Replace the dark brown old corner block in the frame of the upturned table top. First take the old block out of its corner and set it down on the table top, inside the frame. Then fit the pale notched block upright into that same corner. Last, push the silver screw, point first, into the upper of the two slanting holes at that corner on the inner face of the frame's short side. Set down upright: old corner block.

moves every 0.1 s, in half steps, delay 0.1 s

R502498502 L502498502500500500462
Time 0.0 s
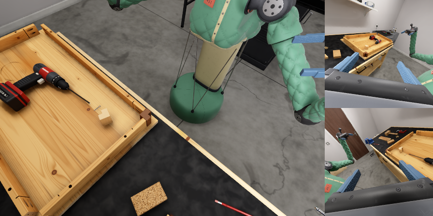C559 R445578454546536419411518458110e429662568 L596576343404523517516494599110e691678359

L488504502506498496500
L468516500516492490500
L446528500522488482500
L432536498524484478500
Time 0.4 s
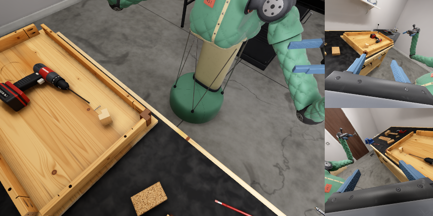C559 R445578454546536419411518458110e429662568 L590579343405528515511484598072e695675358

L420542499524482476500
L414548497522482474500
L408552497520482472500
L406554497516480470500e514400450
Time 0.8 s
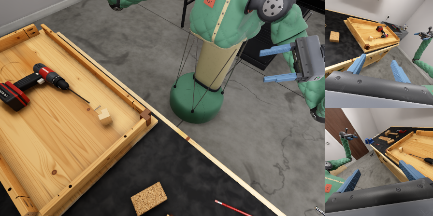C559 R445578454546536419411518458110e429662568 L574588342409541510497470595072e700665355

L414550497512482474500e502406450
L424544497508484476500e488416450
L434542496506484478500e444470450
L428544496506484478500e390522447
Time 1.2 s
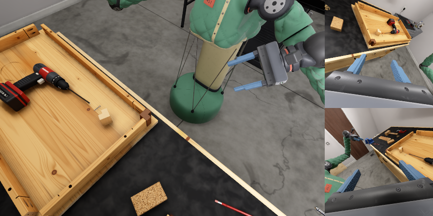C559 R445578454546536419411518457110e429662568 L557598341418557503479464591072e702646345

L414552497506482474500e364532443
L406552495504482472500
L408552495502480472500
L412554497502480474500
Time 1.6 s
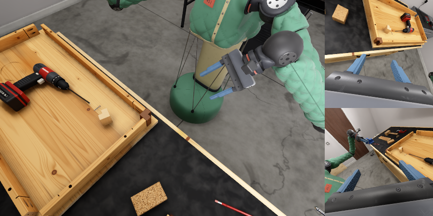C559 R445578454546536419411518457110e429662568 L539610340430571496461467586072e679648334

L412554497500480474500e380494465
L412554497498482472500e380488469
L410554495496482472500e372494477
L412552493496482474500e372500487
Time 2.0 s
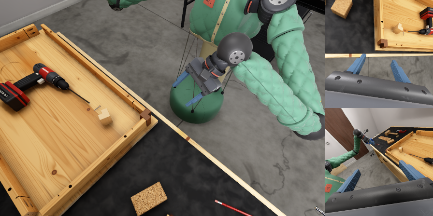C559 R445578454546536419411518458110e429662568 L520621339446583487444476580072e654647327

L410554493496482474500e382484487
L412552495494482474500e398450481
L416550495494482474500e410422477
L432540494494486480500e422436485
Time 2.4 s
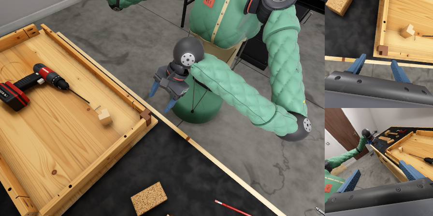C559 R444578454546536419411518457110e429662568 L501633338465591478431491572072e631642324

L452528494494490486500e440458492
L474516496498494492500e460480498
Le482490500
L504500502500500500500
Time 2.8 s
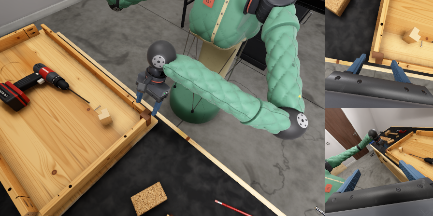C559 R444578454546536419411518457110e429662568 L491639336476594474426500567072e619631321

L504498502
hold
L498518494
L496542486
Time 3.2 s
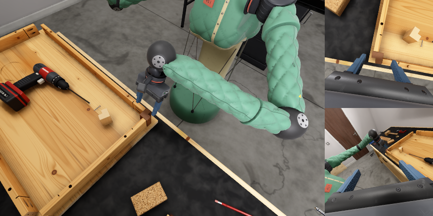C559 R445578454546536419411518458110e429662568 L491639337476593473426500567072e619631321

L492564480
R504496500 L488568478500498502500
L488560482
L490546488
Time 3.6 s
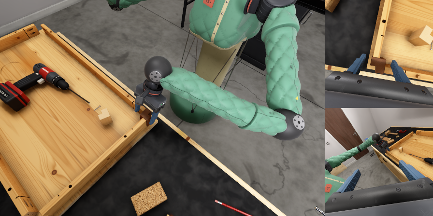C559 R445578454546536419411518457110e429662568 L489652333476593473426500567072e620636322

L496522494
L500508498
hold
hold
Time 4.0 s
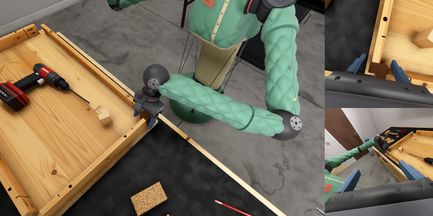C559 R445578454546536419411518457110e429662568 L487657331476593473426500567072e620639323

L504496500
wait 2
L506494500
hold
L504494500
hold
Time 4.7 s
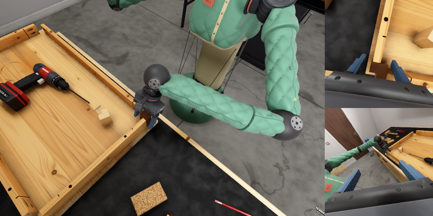C559 R445578454546536419411518457110e429662568 L488657331476593473426500567072e621639323

hold
L504498502500500500460
L504498502500500500460
L504496500500500500460
L502496500500500500460
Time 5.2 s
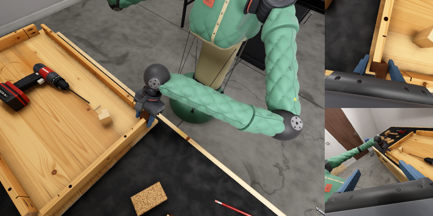C559 R444578454546536419411518457110e429662568 L488657331476593473426500567043e621639323

L502496500500500500490
L502498500500500500490
L502494500500500502490
L502478500
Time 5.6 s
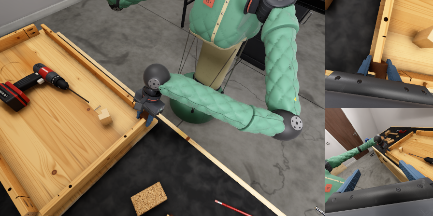C559 R444578454546536419411518457110e429662568 L488657331476593473426500567041e621639323

L504454500
L502422500
L498400500
L476400488500504500500
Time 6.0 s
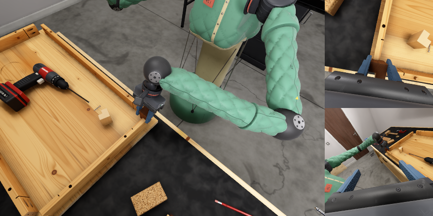C559 R445578454546536419411518457110e429662568 L488646331476593473426500567041e620635322

L450420474498506500500
L424456461500508500500
L406486455500510500500
L400506451500510500500
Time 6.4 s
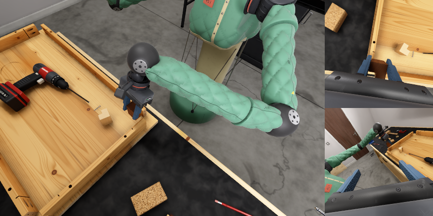C559 R444578454546536419411518457110e429662568 L476633326475594475429500570041e608627322

L398510451500510502500
L400508451498510502500
L400510451498512502500
L400508451498512502500
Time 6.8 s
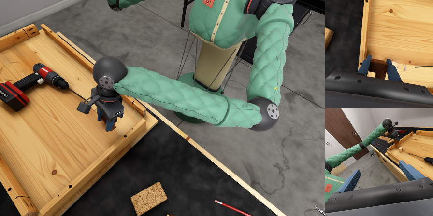C559 R444578454546536419411518457110e429662568 L454635315474594477434500575041e591623326

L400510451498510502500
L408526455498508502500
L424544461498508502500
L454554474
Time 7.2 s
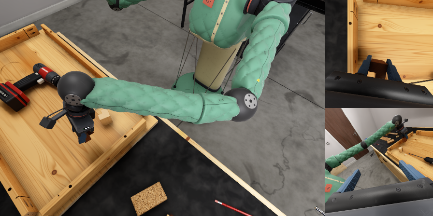C559 R444578454546536419411518458110e429662568 L434640306472594479440500580041e574619332

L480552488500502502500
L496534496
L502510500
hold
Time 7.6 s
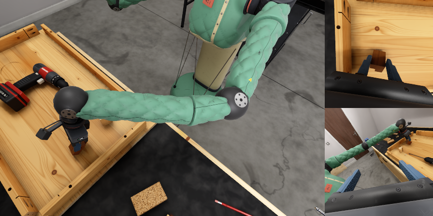C559 R445578454546536419411518458110e429662568 L429649303471593479441500581041e568622335

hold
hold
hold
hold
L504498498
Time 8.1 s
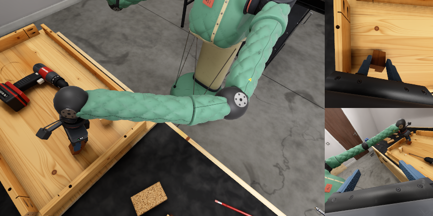C559 R444578454546536419411518458110e429662568 L429649304471593479441500581041e568622335

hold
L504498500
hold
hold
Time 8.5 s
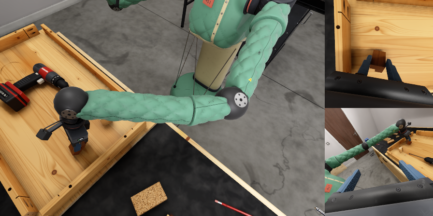C559 R445578454546536419411518457110e429662568 L429649303471593479441500581041e568622335

hold
L496498496508500488500
L490500490516500476500
L486502490522502472500
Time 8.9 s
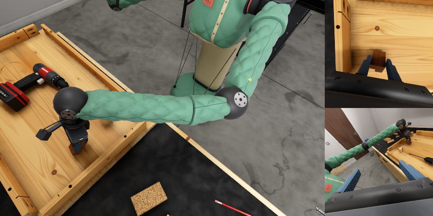C559 R445578454546536419411518458110e429662568 L429649303474595481441500581041e566621336

L488504490520500474500
L488506490514500482500
L490506490
L490508488500500500500
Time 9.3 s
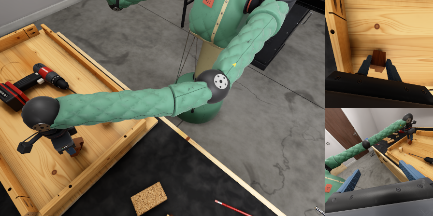C559 R444578454546536419411518457110e429662568 L425650301492599494441500581041e549611347

L490510488
L490512490
L490512490
L492512492
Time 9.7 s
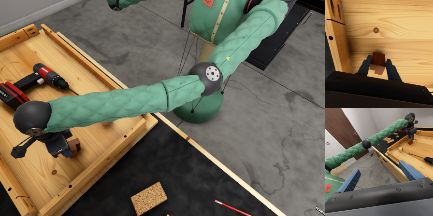C559 R445578454546536419411518458110e429662568 L422651299493600495441500581041e543609351

L494512494
L496512496
L498510496
hold
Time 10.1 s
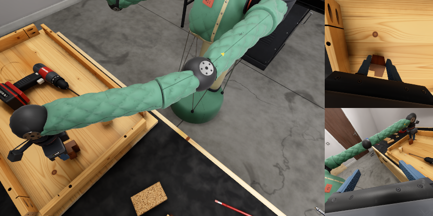C559 R444578454546536419411518457110e428662568 L420653297493600494441500581041e539607355

hold
hold
L508502502498500502527
hold
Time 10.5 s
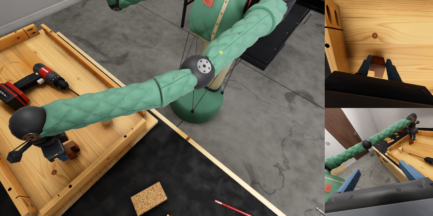C559 R445578454546536419411518457110e428662568 L419653296493600495441500581041e538607356

hold
hold
L506496502500500502500
L506494504
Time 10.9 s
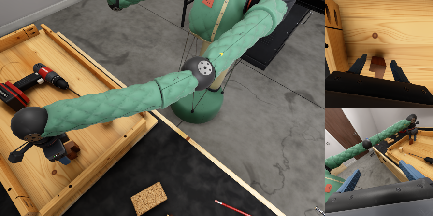C559 R444578454546536419411518458110e428662568 L419654296492600494441500581068e539608355

L506492504
L508474504
L510452508
L520430518500502500500
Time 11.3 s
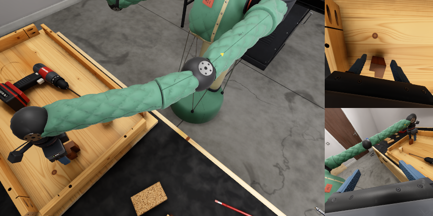C559 R444578454546536419411518457110e428662568 L420653296492599494441500581068e539607355

L530428534500504500500
L546452552500504500500
L558486570502506498500e560548460
L567508582504508498500e562564462
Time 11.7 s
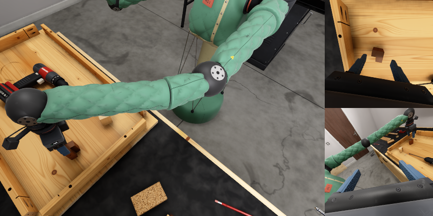C559 R445578454546536419411518457110e428662568 L425640302492599493443501582068e549606346

L567510584504510498500
L569510586504508498500
L571508586502508496500
L567508584502508496500e550516476
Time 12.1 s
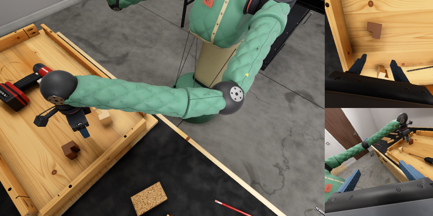C559 R444578454546536419411518457110e429662568 L438642319492600495448500585068e565618337

L565508580504508496500e546506478
L554506566504506498500e538492480
L542504550504506498500e526486486
L522500528e510486494
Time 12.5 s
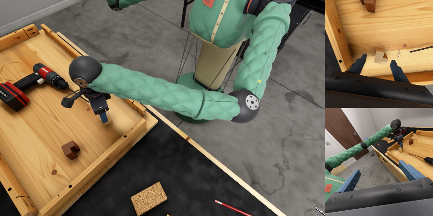C559 R445578454546536419411518457110e428662568 L450644334494600496452500588068e577620331

L510500512e498492500
Le488504506
L502498500500500500500
hold
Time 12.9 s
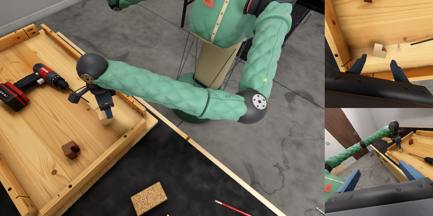C559 R444578454546536419411518457110e429662568 L453645338495600497453500589068e580617329

L504498500
L502512500
L500530500500498500500
L498544500
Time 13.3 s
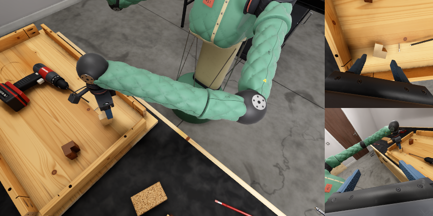C559 R445578454546536419411518457110e429662568 L453646337494600497453500589068e580618329

L500548498
L500540498
L502530500
L502514502
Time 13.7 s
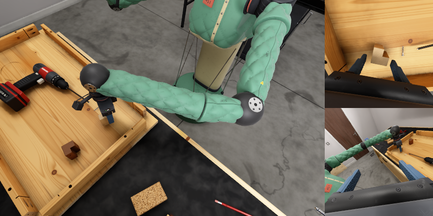C559 R444578454546536419411518458110e429662568 L452656337495600497453500588068e580623330

hold
hold
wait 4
L502496502
hold
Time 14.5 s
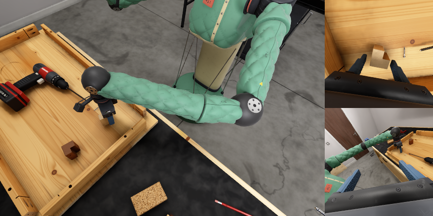C559 R444578454546536419411518457110e429662568 L452658337495600497453500588068e580624330

hold
hold
L502496500500500500460
L502496500500500500460
L504496500500500500460
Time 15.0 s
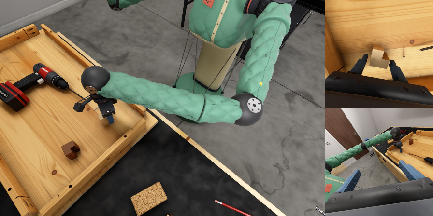C559 R445578454546536419411518457110e429662568 L452658337495600497453500588051e580624330

L504498500500500500460
hold
hold
L502486500
L504462500500502500500
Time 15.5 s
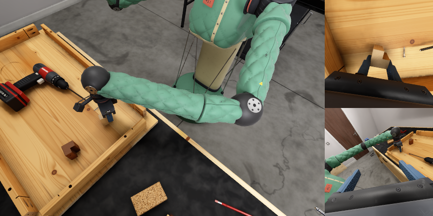C559 R445578454546536419411518457110e429662568 L452658337495600497453500588041e580623330

L506438500500508500500
L514428500500520500500
L518432500500532500500
L522450498500538498500
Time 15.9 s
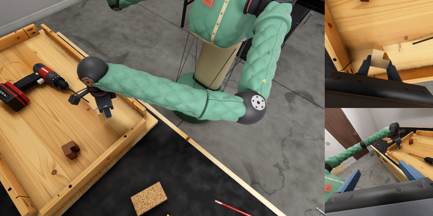C559 R444578454546536419411518457110e429662568 L453646337495600497461500592041e580618329

L520468498500538498500
L520478498500538498500
L522484498500538498500
L522488498498540498500
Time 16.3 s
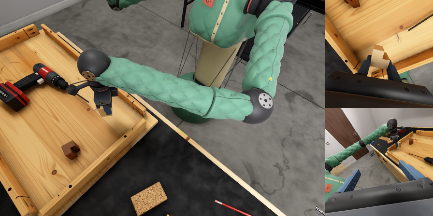C559 R444578454546536419411518457110e429662568 L457640337496600499488501599041e582614327

L522488498500540498500
L522488500500540498500e510476494
L522488498500540498500e514462492
L522490498500540500500
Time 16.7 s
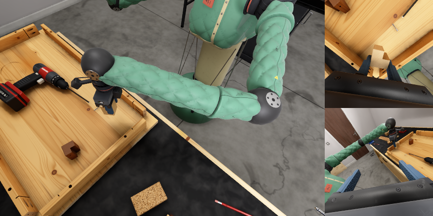C559 R445578454546536419411518457110e428662568 L461638336497600499516502599041e586611326

L522490498500540500500
L522494498500538498500
L520492498500538498500
L520494500500540498500
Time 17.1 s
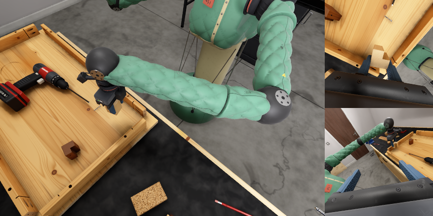C559 R445578454546536419411518457110e428662568 L465637336498600500543501590041e590607324

L522494500502540500500
L522492498502540500500
L522492498500538498500
L522494498500538498500
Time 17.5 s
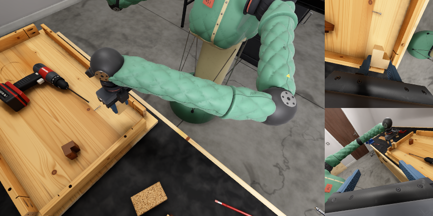C559 R445578454546536419411518457110e428662568 L469636335498600501567500574041e593606323

L522494500500540500500
L522494498502540500500
L522494498502540500500
L522496498502540498500
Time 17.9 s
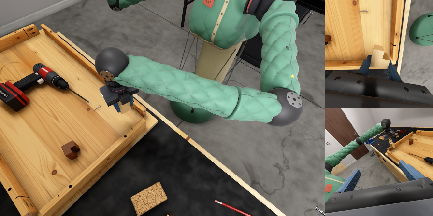C559 R445578454546536419411518457110e428662568 L473636335500600501585500552041e596605322

L522496498500538500500
L520496500500538500500
L520496498502538500500
L522496498502540498500
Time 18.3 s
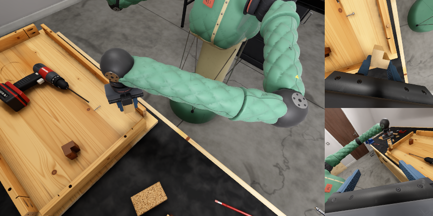C559 R445578454546536419411518457110e428662568 L477636335501600502597499523041e600605321

L522496498502540500500
L522498498502540500500
L522498498502540500500
L522498500502540500500e506484498
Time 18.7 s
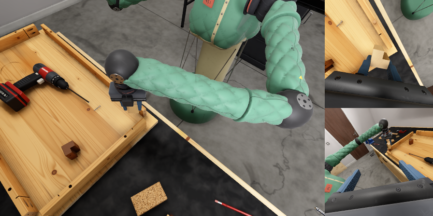C559 R445578454546536419411518457110e428662568 L480636334502600503600498498041e603605320

Re500502496 L522498500502538500500e512468496
L522498498502538500500e508476498
Re500504492 L522500498502538500500e506498498
L520500498502540500500
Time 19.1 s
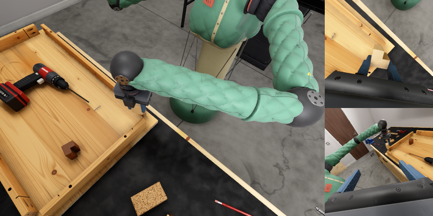C559 R444578454546536419411518458110e429662569 L484636334503600504596498471041e607601319

L522502498502540500500
L520498498502540500500
L522500498502538500500
L520500500502534502500
